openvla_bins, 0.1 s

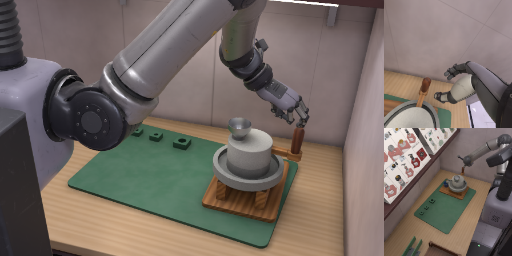R 215 -24 987, 25 61 75, 78 34 -53, 43, tips 12 11 105, 20 68 105, 6 67 105, -9 34 55. Base. Camera 764, 2 -86 -52

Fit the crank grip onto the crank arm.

126 125 126 128 128 128 139 128 128 128 128 128 128 128 128 128 128 128 128 128 128 128
